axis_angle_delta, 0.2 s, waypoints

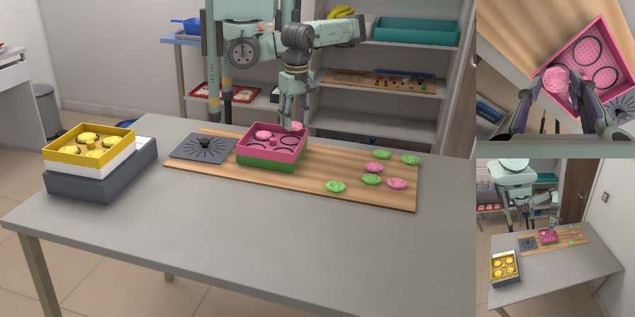R 524 198 116, 0 1 -100, 61 -79 -1, 49. Base. Camera 1719 247 656, -86 -16 -49, -17 99 -2

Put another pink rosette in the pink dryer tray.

position: -0.4 -1.0 -0.8; rotation: -0.07 0.03 -1.00 3.1; gripper: 4.7
base: 0.0 0.0 0.0
